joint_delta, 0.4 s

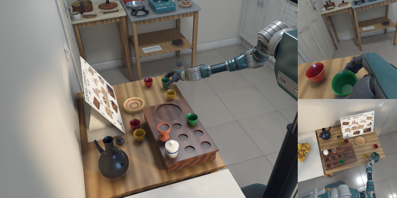R joints -30 38 23 89 -14 -42 140, 348 -647 898, 72 -22 -65, -30 -95 0, 47, tips 15 14 124, 24 76 125, 6 75 125, -10 41 57, -22 41 52. Torso joints 849. Base. Camera 775 615 1836, -19 -76 -63, -96 28 -6

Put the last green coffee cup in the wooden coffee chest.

R426512516661535420481485t501512499i499494499m501495499r500502499l500500499 B500500500
